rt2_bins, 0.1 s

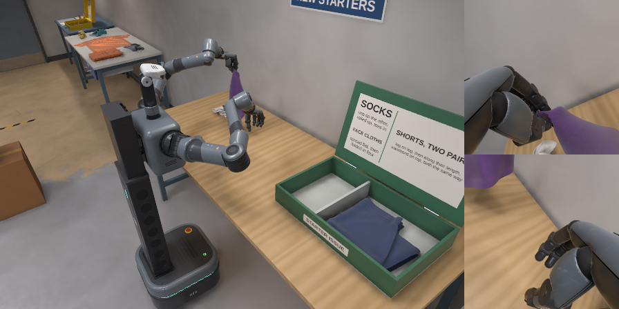R 505 -154 251, -1 1 -100, 91 42 0, 42, tips 17 17 124, 26 76 125, 6 76 124, -15 77 121. L 614 197 429, 22 5 -98, -94 -26 -22, 0, tips 18 -42 122, 25 -60 125, 6 -57 123, -13 -52 121. Base. Camera -310 -1376 1076, 40 72 -56, 85 -52 -6

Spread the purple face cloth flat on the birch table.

0 128 128 128 128 128 128 142 128 128 128 128 128 128 128 128 128 128 128 128 122 117 134 129 124 121 255 128 128 128 128 128 128 128 128 128 128 128 128 128 128 128
